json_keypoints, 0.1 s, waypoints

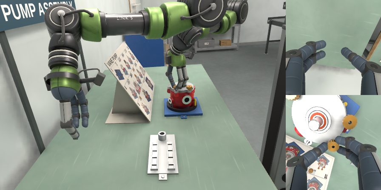R 374 139 978, 0 2 -100, -72 69 1, 14, tips 0 -18 144, 12 12 145, -12 13 146. L 560 586 1053, 0 0 -100, -27 96 0, 30, tips 0 24 145, 12 -23 147, -12 -23 146. Base. Camera 280 959 1319, 26 -87 -41, -97 -24 -9
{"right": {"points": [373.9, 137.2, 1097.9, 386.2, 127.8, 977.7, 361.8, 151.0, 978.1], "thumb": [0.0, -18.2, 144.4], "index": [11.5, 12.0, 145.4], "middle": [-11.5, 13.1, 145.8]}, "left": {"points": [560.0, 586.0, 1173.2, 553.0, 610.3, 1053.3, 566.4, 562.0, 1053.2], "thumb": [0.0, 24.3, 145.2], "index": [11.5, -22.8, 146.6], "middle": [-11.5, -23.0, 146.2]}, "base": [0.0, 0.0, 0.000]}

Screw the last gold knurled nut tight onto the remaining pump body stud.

{"right": {"points": [373.8, 138.6, 1098.4, 378.9, 129.9, 978.4, 369.5, 147.6, 978.4], "thumb": [0.0, -10.2, 141.9], "index": [11.5, 7.4, 143.8], "middle": [-11.5, 7.2, 143.8]}, "left": {"points": [560.1, 585.7, 1173.3, 552.9, 609.8, 1053.3, 566.7, 561.7, 1053.2], "thumb": [0.0, 24.4, 145.2], "index": [11.5, -22.6, 146.6], "middle": [-11.5, -23.1, 146.1]}, "base": [-0.2, 0.0, -0.001]}
